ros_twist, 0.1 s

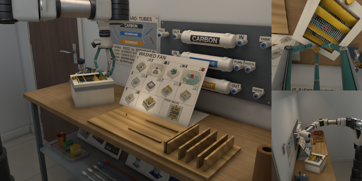R 597 -235 138, 0 0 -100, 71 70 0, 39, tips 0 -26 200, 22 13 199, -22 13 200. Base. Camera -600 -951 513, 86 39 -32, 41 -91 -1

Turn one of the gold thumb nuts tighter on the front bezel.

twist: {linear: {x: -0.001, y: -0.002, z: 0.032}, angular: {x: 0.00, y: 0.00, z: 0.00}}
gripper: {position: 0.053}
thumb: {thumb_x: 0.000, thumb_y: -0.065, thumb_z: -0.002}
index: {index_x: 0.045, index_y: 0.024, index_z: 0.000}
middle: {middle_x: -0.045, middle_y: 0.026, middle_z: 0.000}
cmd_vel: {linear: {x: 0.000, y: 0.000}, angular: {z: 0.00}}
